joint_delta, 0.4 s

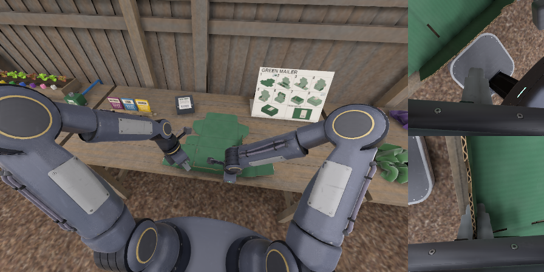R joints 0 47 30 122 -82 46 5, 389 -57 21, 22 0 -98, 98 -1 22, 3. L joints 2 18 7 122 0 43 -38, 349 124 118, -7 -38 -92, -69 -65 32, 0. Torso joints 491. Base. Head 8 50. Camera 48 11 700, 64 9 -77, 14 -99 0

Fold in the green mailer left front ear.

R502503500498503499495497 L689533469499715539426501 E500500
